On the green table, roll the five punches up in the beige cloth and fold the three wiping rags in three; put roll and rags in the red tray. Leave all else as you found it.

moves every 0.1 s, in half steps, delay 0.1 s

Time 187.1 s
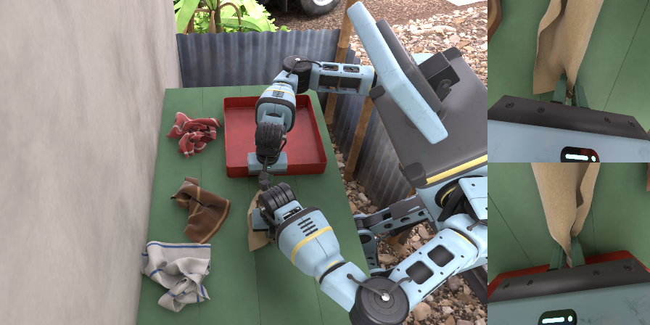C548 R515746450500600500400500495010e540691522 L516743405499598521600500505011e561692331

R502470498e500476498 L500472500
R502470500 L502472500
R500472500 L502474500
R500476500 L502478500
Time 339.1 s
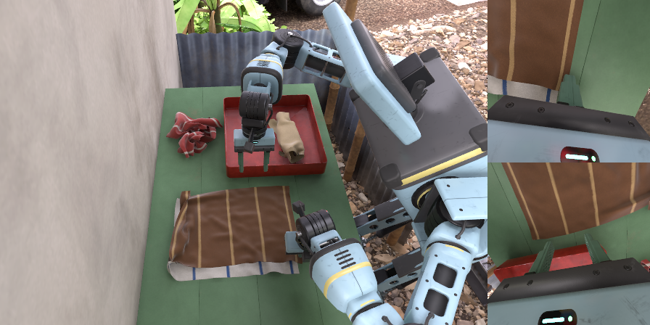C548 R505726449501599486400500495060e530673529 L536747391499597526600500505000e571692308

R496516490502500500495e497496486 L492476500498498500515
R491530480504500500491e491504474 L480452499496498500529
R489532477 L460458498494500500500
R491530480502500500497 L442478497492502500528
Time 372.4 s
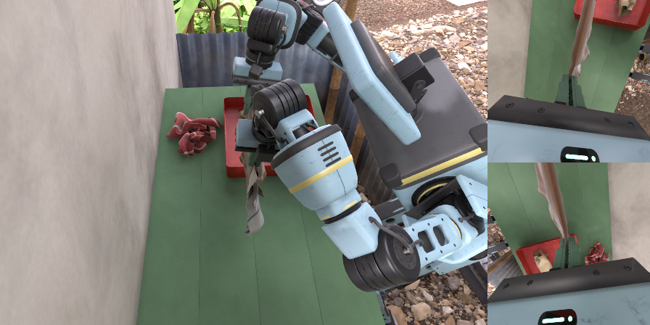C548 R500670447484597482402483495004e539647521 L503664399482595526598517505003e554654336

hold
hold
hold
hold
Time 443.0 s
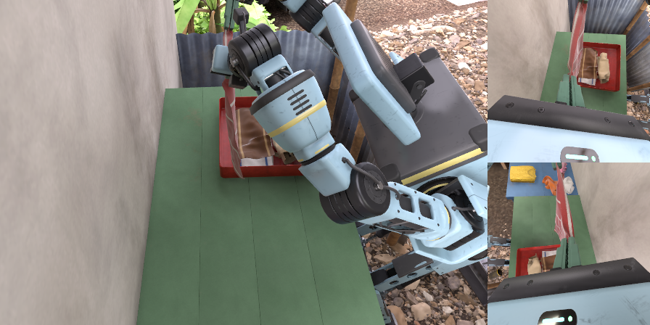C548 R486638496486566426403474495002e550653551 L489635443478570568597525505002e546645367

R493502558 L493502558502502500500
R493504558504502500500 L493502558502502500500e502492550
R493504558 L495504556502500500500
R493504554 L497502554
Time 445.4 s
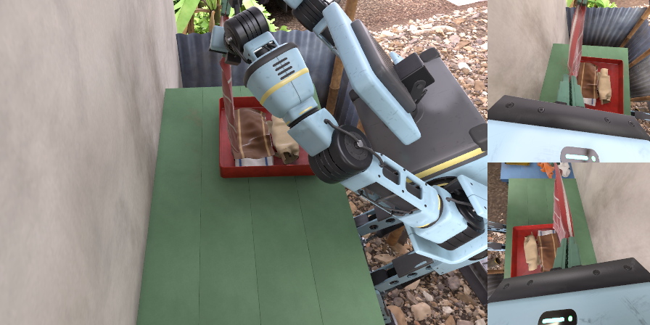C548 R484645525485568428404474495002e552655555 L487642472478568570597526505002e545647389

hold
hold
R500508500 L500508500
R502520500 L502518500
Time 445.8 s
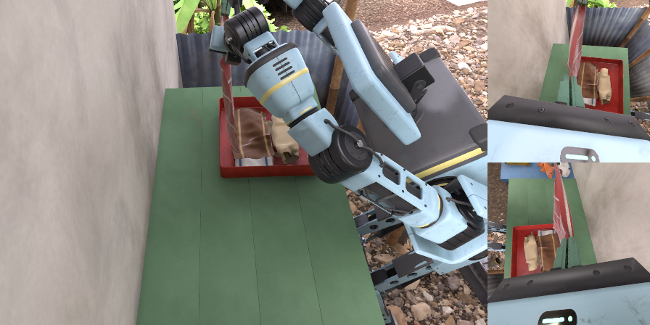C548 R484645525485568428404474495002e552656556 L487642472478568570597526505002e544647388

R502528502 L502528498498500500500
R502530502 L504532498e493508476
R504528500 L504528500498500500500
R506526500 L506526500
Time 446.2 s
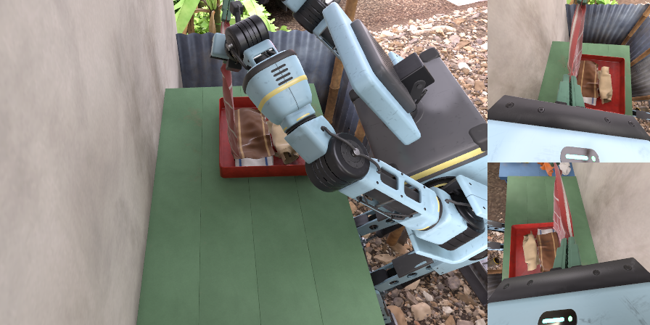C548 R484652525485568429404474495002e554662561 L487649472478569569597526505002e543650384

R512522503 L512522501496500500500
R518522503 L520520499494498500500
R528518503e529516531 L528518499494498500500
R534516502 L534516500492498500500
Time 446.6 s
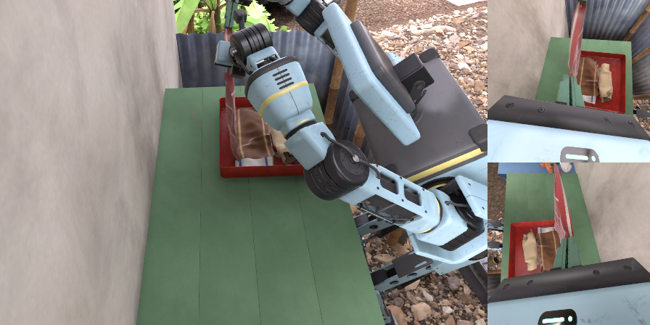C548 R487657525485568429404474495002e558666567 L490653472477571566596526505002e542650380

R536516502 L536516502492498500500
R534518504 L534518502492498500500
R530518503 L530520501492498500500
R528520501 L528520501490498500500
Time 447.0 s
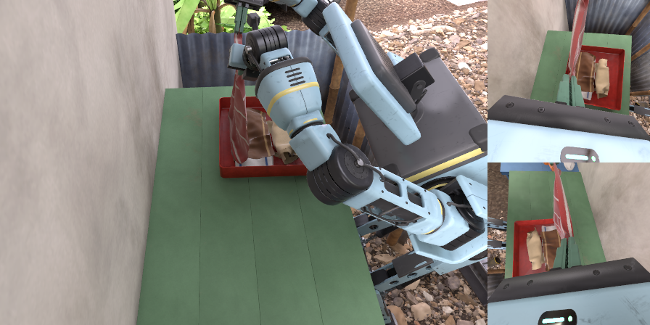C548 R495660526485568429404474495002e564670573 L498657473476575562596526506002e543649377

R528522501500500498500 L528522499490498500500
R526522501 L528522501492500498500
R524522501 L526522501492500498500e496508498
R524524501500500498500 L524524501492498498500
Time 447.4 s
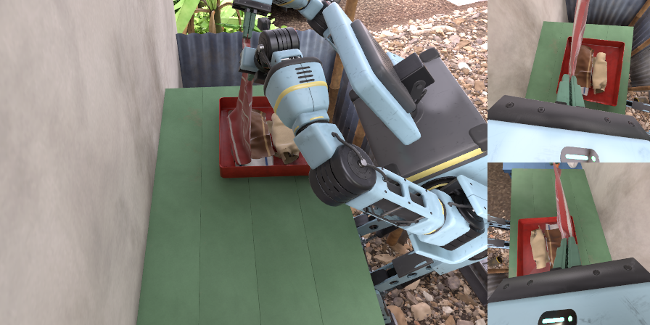C548 R501665526485568429403474495002e570674577 L504662473476579557597525505002e543648376

R526526503 L526526501492498498500
R526526503500500498500 L526524501492498498500
R526526501 L528526501494498498500
R528528501500500498500 L528528501494500498500
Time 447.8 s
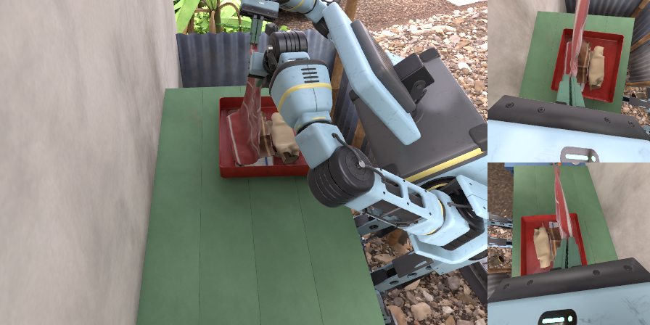C548 R507671526486569429403476495002e576678581 L510667474477583551597524505002e543648376

R528530501500500496500 L528530499492500498500e496508498
R530532501 L530532499492498498500e490518502
R528532501500500498500 L530532501494498498500e492514502
R526530503500500498500 L528530501494500496500
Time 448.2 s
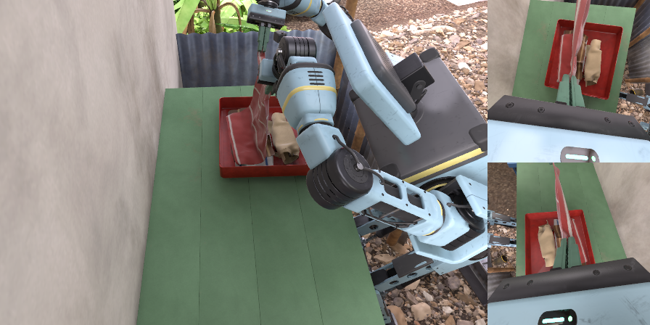C548 R513677527487569429403477495002e583682584 L516674474478585547597522505002e542651376

R522526501500498496500 L522524501
R518520501 L518520501496500498500
R510510500 L510510500
L504502500
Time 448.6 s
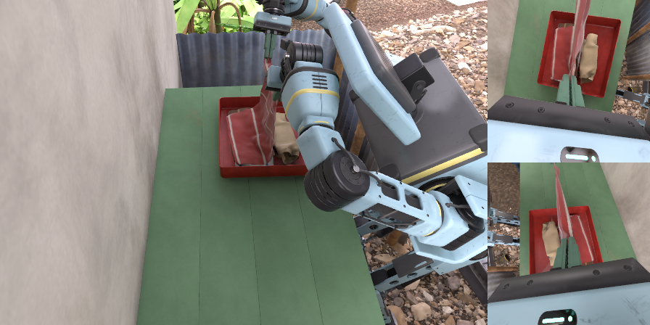C548 R518682527489569429402479494002e587684585 L521679474479587544598521505002e542652376

R500500500
hold
hold
hold
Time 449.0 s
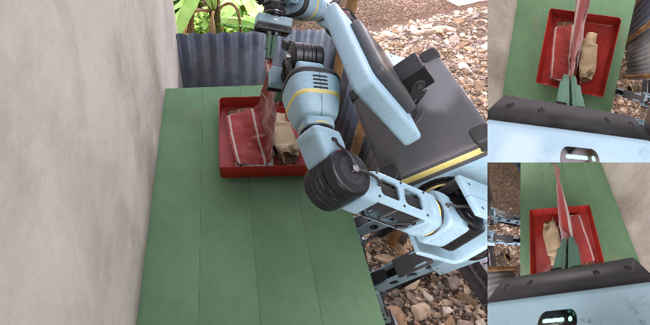C548 R518683527489569429402479494002e587684585 L521679474480587544598521505002e542651376

hold
hold
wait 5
R490510502500502498500 L496510502500500498500
R480520503500502496500 L492520504
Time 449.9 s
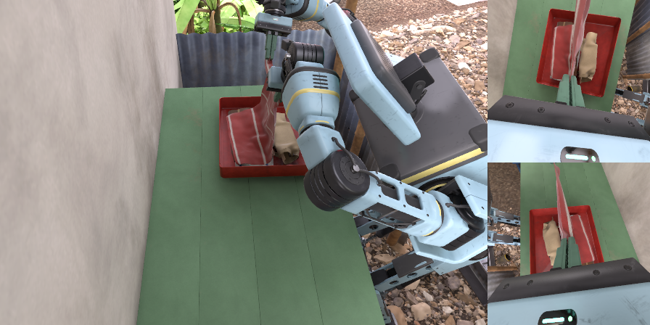C548 R518683527489569429402479494002e586684585 L521680474480587544598520505002e541652376

R474526503498500496500 L488528503500500496500
R472528503500500496500 L486528501500500494500
R472526501500500496500 L486526501
R474524499500500496500 L484524499500500496500
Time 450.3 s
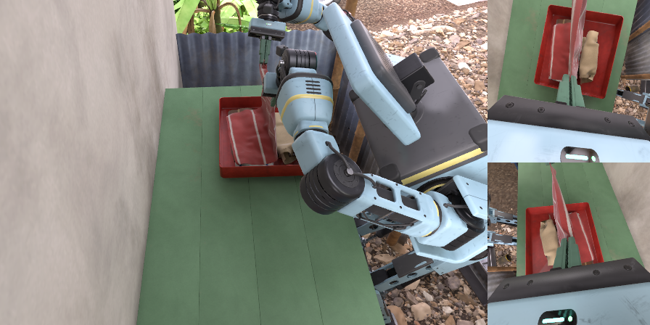C548 R512688527492570429402483495002e582685584 L518685475483588544598517505002e539656376

R474522499500502496500 L482522499500500496500
R474520497500502496500 L480520497500500496500
R474520497500500496500e480492493 L478520497500500496500e496510500
R474520497500500496500 L478520497500500496500
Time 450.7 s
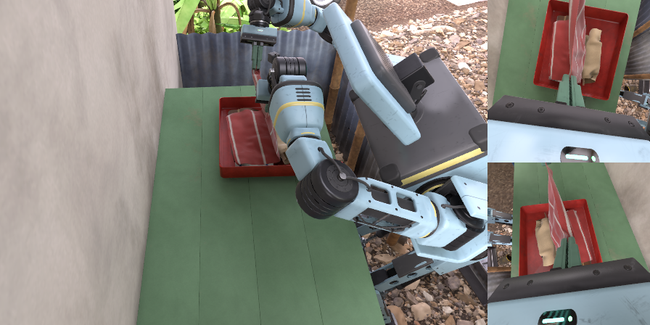C548 R506693527494570429401486495002e578684583 L514690474485588544599514505002e538659376

R474518497502502496500 L476520497500500496500
R474522499502502496500 L476520497500500496500
R474522497 L476522497
R474522497500500498500 L474522497500500498500
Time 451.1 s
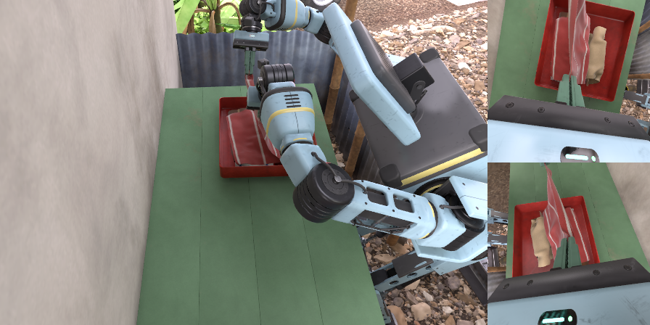C548 R501698526495570429401489495002e574684581 L509695473488589545599511505002e536663377

R472522497 L474524497
R470524499500500498500 L472526497
R468528496502500498500 L470528499500500498500
R468530496504502498500 L468528498
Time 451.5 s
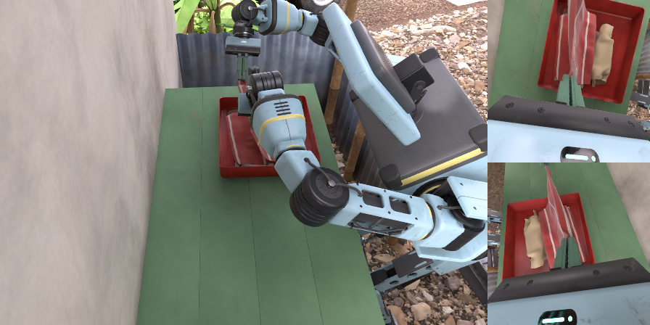C548 R495703525497571429401490494002e568685578 L503700473489589545599510505002e535668378

R468528496 L468528496
R468528498504502500500 L468528496
R470526499 L470526497e496512508
R472526497504500500500 L472526497e498510504
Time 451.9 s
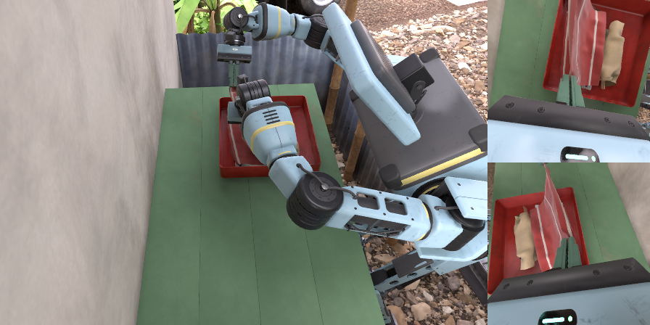C548 R488710525497573431401491495002e563685575 L496707472489589545599509505002e534672379

R476522497 L478522499
R482516499502500500500 L482516499500500498500
R490508500 L490508500
hold
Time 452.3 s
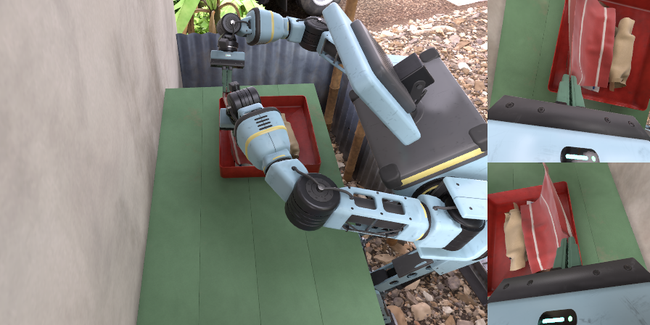C548 R483714524497574432401491494002e560686573 L491711472490589545600508505002e533674381

R500500500 L500500498
hold
hold
hold
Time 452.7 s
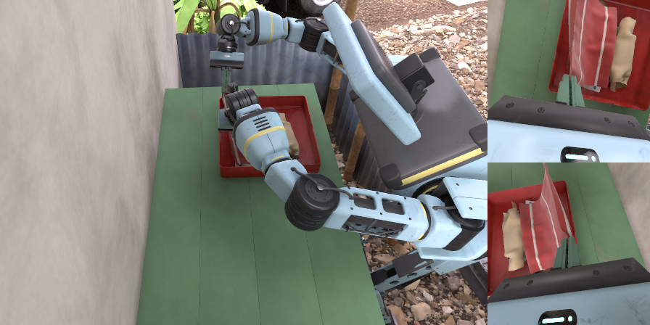C548 R483714524497574433401491494002e560686573 L491711472490589545599509505002e533674380

hold
R504512500502502502500 L504510500500500504500
R508522500504502506500 L508522500500500506500
R510528500504500508500 L510528500498500508500
R510528502506500510500 L510530500496500510500
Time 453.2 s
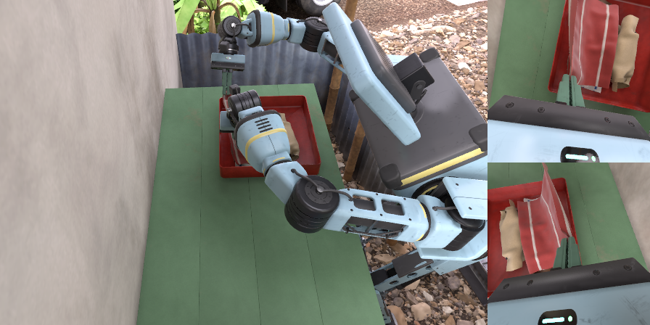C548 R484717524494575434401488495002e563687575 L492714472487589544599512505002e533675379

R512528503506502510500 L512528503498500510500
R516526503506502508500 L516526501498500508500
R520522503508502508500 L518524501496500508500
R520520503508502508500 L520522503496498508500
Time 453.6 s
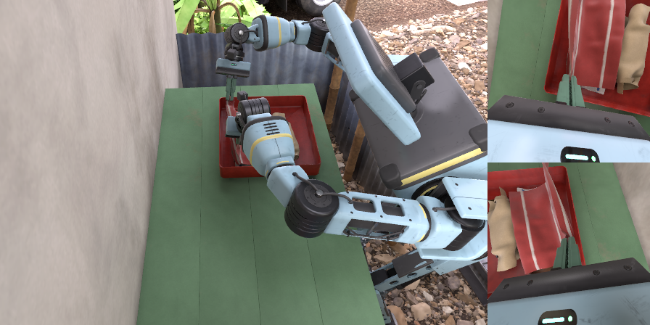C548 R487723525489577437402482495002e567689578 L494720472481589542598518505002e533676377

R522522503508502508500 L522520503496498508500e502490500
R522522503508502506500e531498514 L522520503496500508500e504488498
R522518503508502506500 L522520503496500508500
R522514503508502508500 L522518503496500506500
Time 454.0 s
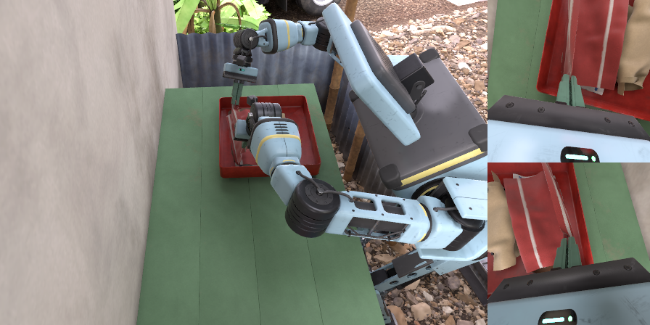C548 R492728525483580442403475495002e575689582 L499725473475589539597525505002e533674377

R524518503508504508500 L522518501496500506500
R522516503506504508500 L520516501496498508500
R522514503506502508500 L520516501496498508500
R522514503508502508500 L520514503496498508500
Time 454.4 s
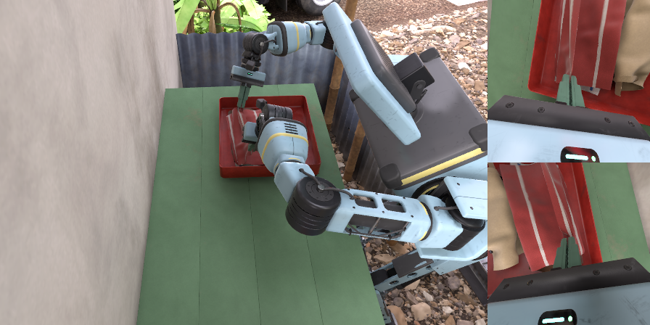C548 R497731526476581447405469495002e582690584 L504729473470588536595530505002e533673378

R522512503508502508500 L520514503494498508500
R522512503506502508500 L522514501494498506500
R524512503506504506500 L524514501494498506500
R526512501508504504500 L524512501492498506500e505484520
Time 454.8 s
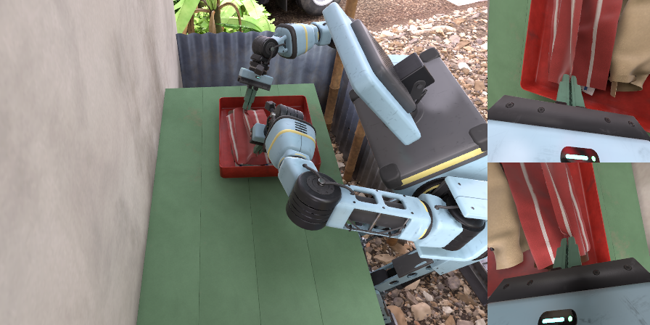C548 R502734527470582451407464495002e589691586 L509732474465588532593535505002e534672381

R530512501512504501500 L528512501492498506500
R532510504514504495500 L532514504492496506500
R532510504512504493500 L528514503490496504500
R528510503510504492500 L524512501492498504500
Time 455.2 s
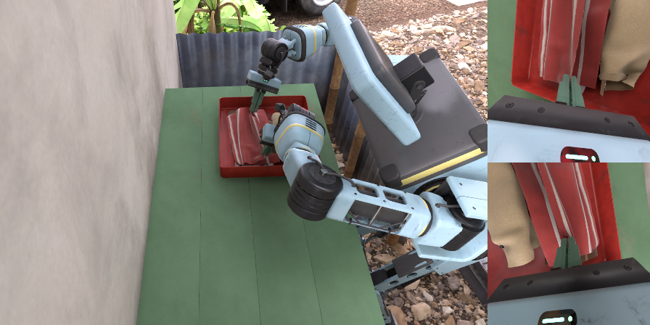C548 R509736527470587460406465495002e592691587 L515735474460588525592540505002e535669386

R516506503508504496500 L514506501496498502500
L506502500
R500500500500500500500
hold
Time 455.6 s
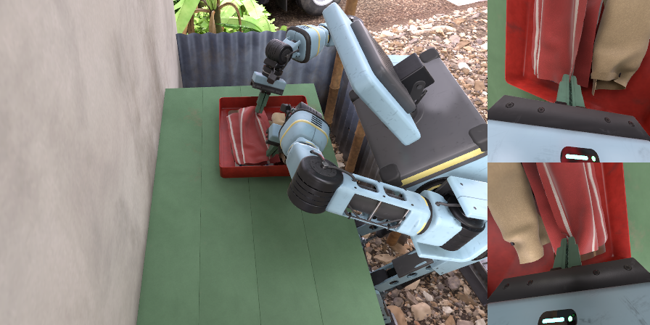C548 R512737527471589465406467495002e593691587 L517736475459589522591540505002e535669388

hold
hold
R492494498496500500500 L492492500502500498500
R484486497492498498500 L486486499504502496500
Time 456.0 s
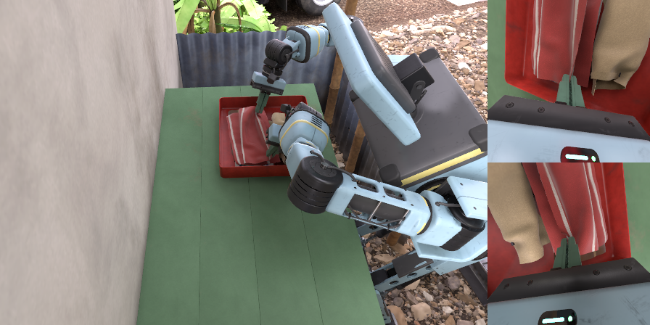C548 R511737527472588463405468495002e593691587 L517735475460589523592540505002e535669387

R478480499490496496500 L480480497504502494500
R474478499490496496500 L478478497506502492500
R472476497488496495500 L476474499508504492500
R470474497486496493500 L472474497508504492500
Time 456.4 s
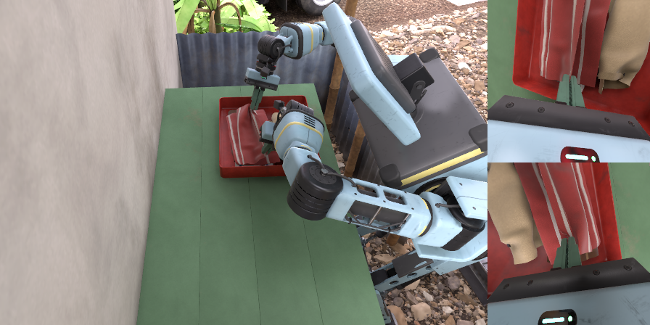C548 R506732527476586455404471495002e587691586 L512730474465590528594535505002e534670383

R468474496486496493500 L470472497508502490500
R466474496486496493500 L470474499508502490500e499502486
R468476498486496493500 L470474499508502492500
R468476498488498493500 L470474497508502492500
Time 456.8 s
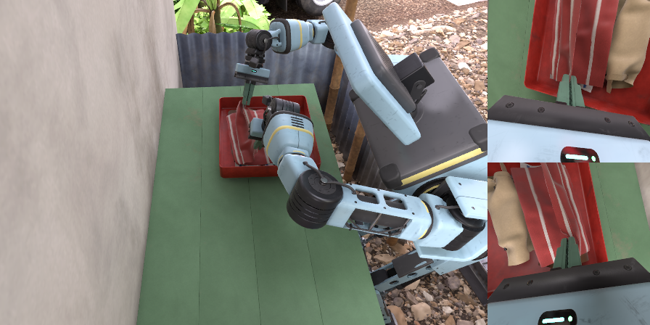C548 R498726526483582445403476494002e579690584 L506724473472590534596528505002e534671379

R466478496490498492500 L468476496508502492500
R464478494490498492500 L466476496508502494500
R462480494488500491500e459488482 L464478496508502494500
R462480496490500490500 L464478496508502492500
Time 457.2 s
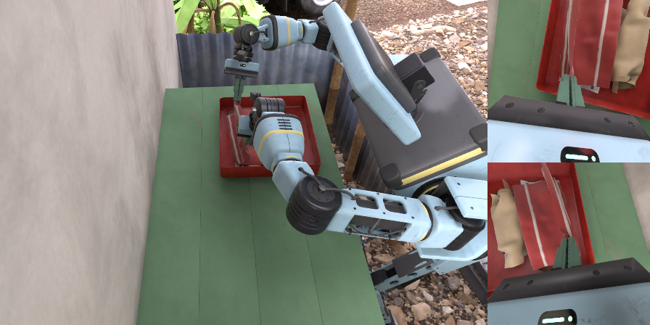C548 R491722525489578439402482495002e570688580 L498719472477589540597523505002e533673377

R460476496490498490500 L464478496506502492500
R462480496490498490500 L462478496506500494500
R464482496492500490500 L464478498506500494500
R466482496492500490500 L468480496506502494500
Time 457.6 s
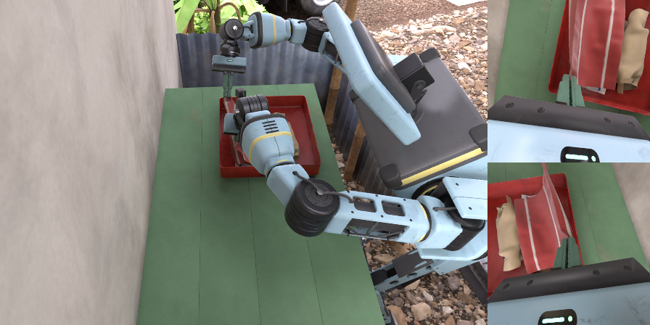C548 R482717524496574433401490495002e560687573 L490714472482588545598517506002e533675378

R470484499494498492500 L472484497506502494500e500502508
R476490499494500494500 L478488497504500496500e500500508
R486494499 L488492499e500500506
Le500500502
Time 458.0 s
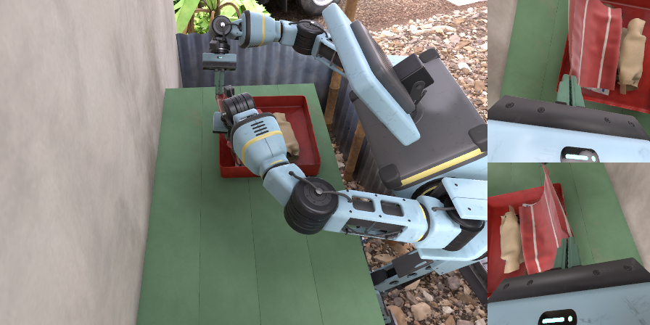C548 R477715524499572430400495495002e554686568 L486712471485587547599514505002e533676380

hold
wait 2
R500500500
R500500500500498498500 L500502500
R504506500500492496500 L502508500
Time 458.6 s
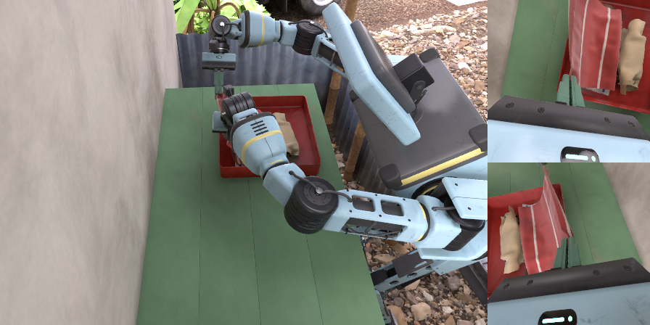C548 R477715524499572430400494495002e553686568 L486712471485587547599514505002e533676380

R506514500500486496500 L504514500
R508520502502480496500 L506520500500500502500
R508522502502476494500 L508524500498500504500
R510522502502474494500 L508524500
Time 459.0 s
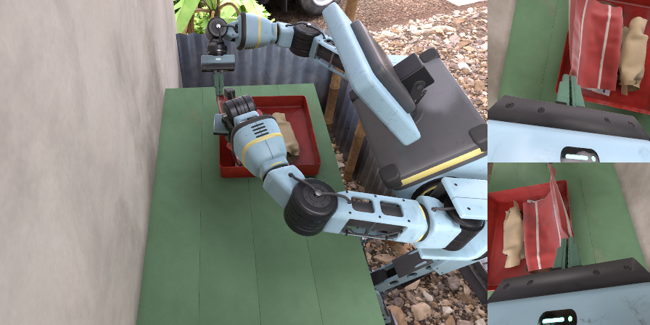C548 R479718524510572431402497483002e549687564 L487715471484587547599515505002e532678378

R510522500502474496500 L508522500498500502500
R512520501502474498500 L512520501498500504500e500496494
R514518501502474500500 L514520501498500506500
R516516503502472500500 L516518501496498506500
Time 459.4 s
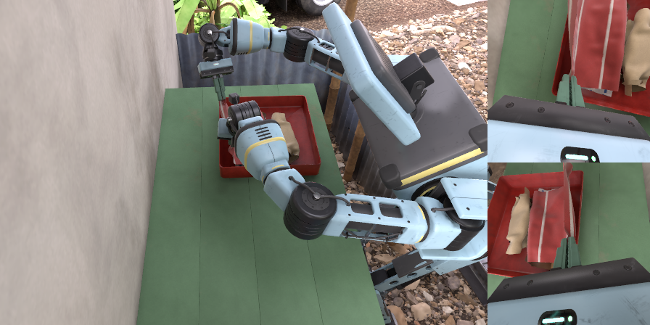C548 R481722524525572435407500464002e544688559 L489720472481587546598518505002e532678377

R518516501502470500500 L518516503496498506500
R520514501502472502500 L518516503496500506500
R522514501502472502500 L520516501496500506500
R524512503502472502500 L522516501494500506500
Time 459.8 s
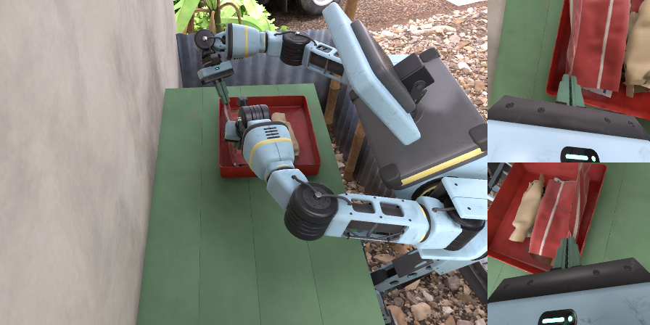C548 R485726525537573443416500445002e541689556 L493724472477587543597523505002e532677376

R524512503504472500500 L522514501494498506500
R524514503504472500500e498494496 L522514503494498506500
R524514501502472502500e500490500 L522514503494498506500
R522510501502474502500e500490500 L522514501496500506500
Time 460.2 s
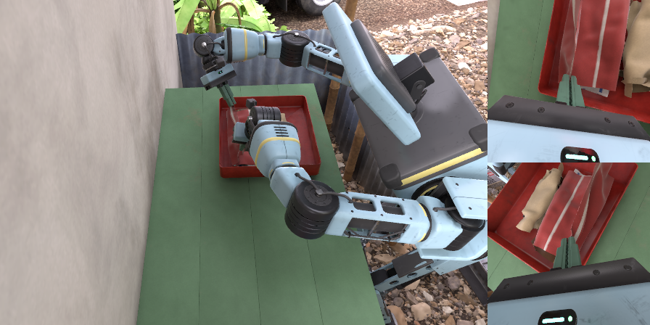C548 R491728525548574453430500428002e541688555 L497727472472588538596528505002e533675377

R522510503502476502500e502490502 L522512501496500506500
R522510503502476502500e504492504 L522512501494498506500
R522510503502478502500e506494506 L522512503494498506500
R522510503502478500500e506494504 L524512503494498506500
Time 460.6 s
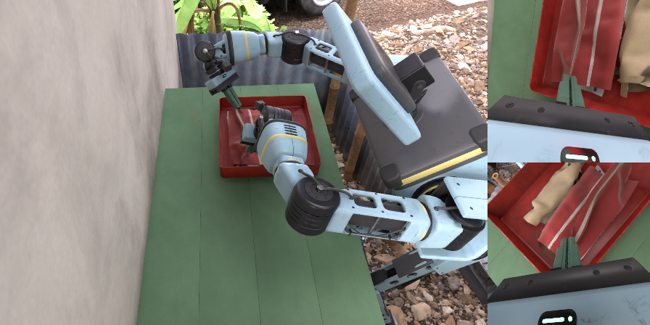C548 R495731526555575464445500417002e542686556 L502730473468588534595532505002e533673379

R524510503500478502500e506494508 L524510501494498506500
R524510503502478502500e508494508 L526512501494498506500
R526510503502478502500e512490511 L526512503494498506500
R528512503502476504500e513484513 L530514503492496506500
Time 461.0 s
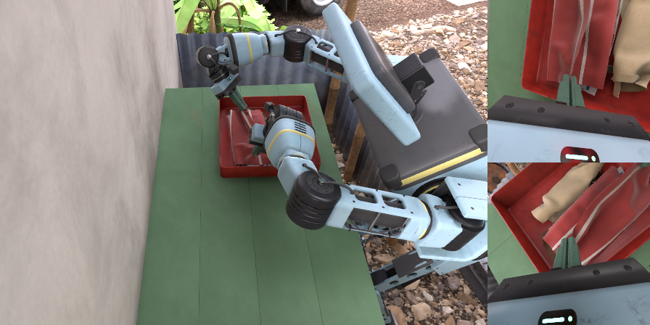C548 R501733527559576474459500409002e544685558 L508732473464588530593537505002e534671382

R530512503502476504500 L534514502492496504500
R530512503502476504500 L532510502492496504500
R526510503502480504500 L528512501492498504500e507484524
R516506503500488502500 L516508503e505486514
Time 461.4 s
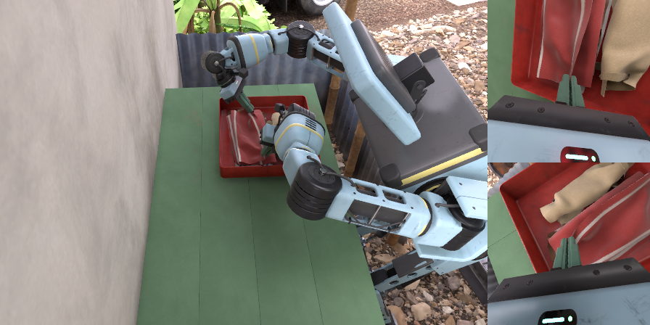C548 R507735527560578485477500403002e547684562 L515735474460589523592540505002e535669387

Le502496506
L500500500
hold
hold
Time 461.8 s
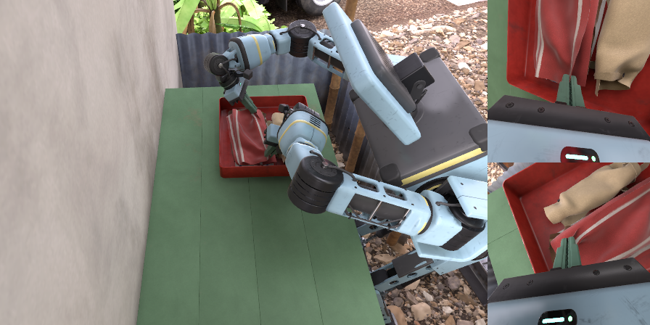C548 R509736528560579487480500402002e547684562 L516736474460589522591540505002e535668387

R500500500500500500510 L500498500500500500510
R500500500500500500507 L500500500500500500507
hold
hold
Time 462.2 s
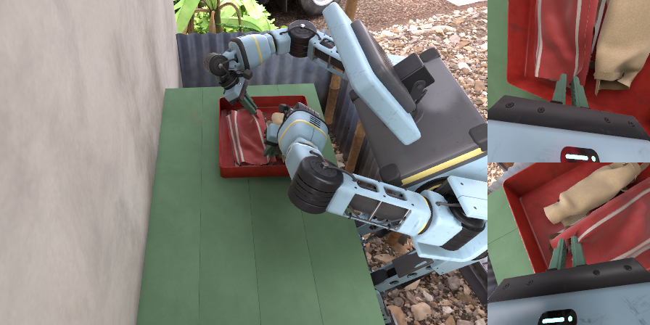C548 R509736528560579487480500402008e547684562 L516736474460589522591540505008e535668387

R500500500500500500512 L500500500500500500512
hold
hold
hold
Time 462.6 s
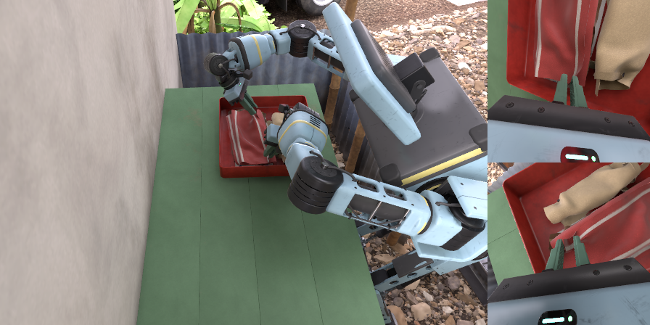C548 R509736528560579487480500402020e547684562 L516736474460589522591540505008e535668387

hold
hold
R500500500500500500506 L502500500500500500506
hold
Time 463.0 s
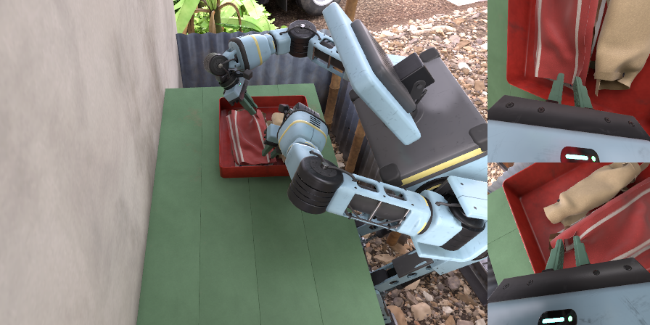C548 R509736528560579487480500402026e547684562 L516736474460589522591540505026e535668387

R500500502
hold
R500498502 L500498500
R500494502 L504494500
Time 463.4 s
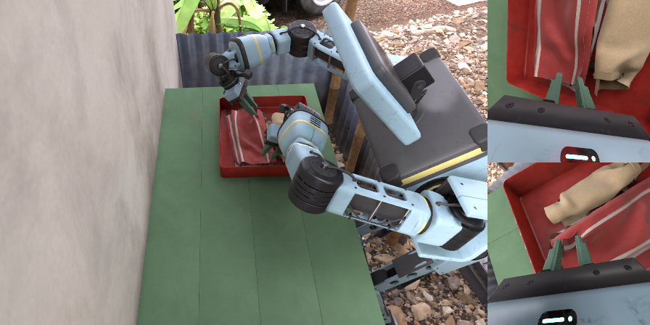C548 R509736528560579487480500402026e547684562 L516736474460589522591540505026e535668387

R498488502 L508490498
R498482504 L510482498
R498476506e500480498 L512476497e502494498
R496472508e500470496 L510472496e506482496
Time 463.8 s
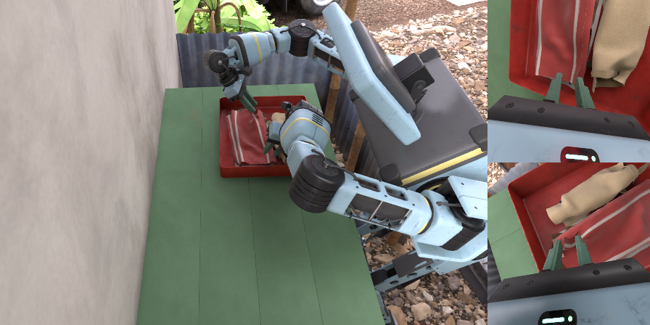C548 R508732529560579487480500402026e547681562 L518732474460589522591540505026e535667387

R496470510e502470496 L508472494e506480494
R495470512502504502500e506478500 L504470490500500498500
R495470516502510504504e510484506 L501468484500500496504
R495466520502516508500 L499466474500500492500
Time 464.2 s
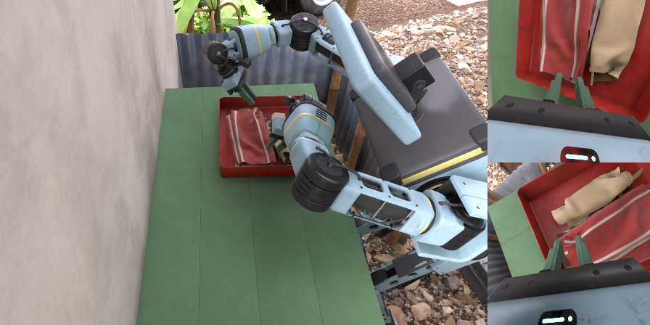C548 R507725532559580486476500403030e549676562 L519725472461589522592539505030e536663384

R493464522503522512500 L500464466500500490500
R493462524505526512503 L500464460501500488500
R493464526505528512505 L500464456499500486505
R491466526505528512500 L498466454499500488500
